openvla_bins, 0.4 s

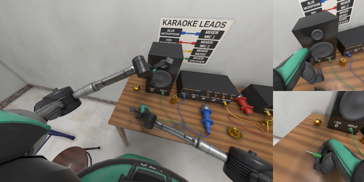R 8 161 659, -41 50 76, 32 -70 63, 5, tips 18 31 106, 19 59 108, 7 43 74, -10 40 66, -21 39 60. L 116 -46 534, 39 64 66, -9 74 -67, 17, tips 17 -25 106, 17 -69 108, 7 -44 74, -10 -41 66, -22 -39 59. Base. Head 14 45. Camera 594, -1 -67 -74

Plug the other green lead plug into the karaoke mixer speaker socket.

128 128 128 128 128 128 0 129 133 125 129 124 125 128 127 127 128 128 126 128 128 126 128 128 128 128 128 128 46 128 128 128 128 128 128 128 128 128 128 128 128 128 128 128 128 128 128 128 128
